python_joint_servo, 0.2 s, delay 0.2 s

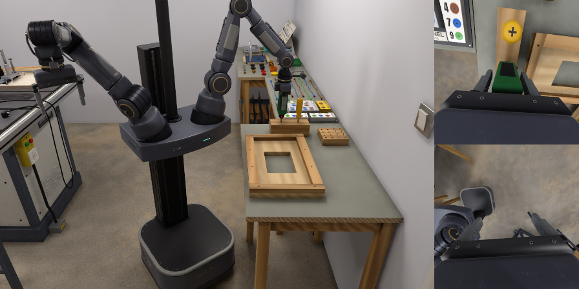R joints -30 -28 -41 91 -39 104 -20, 205 -483 401, 0 0 -100, 0 -100 0, 110. L joints 69 1 12 119 -16 44 9, 209 482 163, -1 0 -100, 82 -57 0, 62. Torso joints 587. Base. Camera 1305 -619 810, -73 47 -49, 56 83 -2
right.servo_j([-0.518, -0.494, -0.715, 1.591, -0.686, 1.813, -0.355])
right.gripper.move(0.110)
left.servo_j([1.206, 0.024, 0.208, 2.078, -0.286, 0.765, 0.149])
left.gripper.move(0.062)
torso.move(0.587)
base.move(0.000, 0.000, 0.000)

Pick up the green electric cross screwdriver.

left.servo_j([1.204, 0.045, 0.204, 2.090, -0.301, 0.732, 0.163])
